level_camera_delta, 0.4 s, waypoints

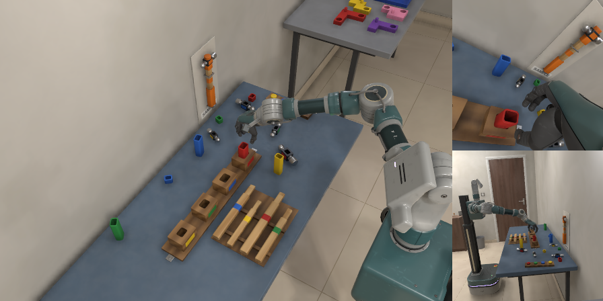R 29 1149 1097, -2 100 1, -65 -2 76, 41, tips 15 19 124, 23 74 126, 6 75 125, -10 40 66, -21 39 59. Base. Camera 1304, -3 74 67, 100 4 0

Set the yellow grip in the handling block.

R552474488499565500498t500501500i500499500m500499501r500500501l500500501 B500500500
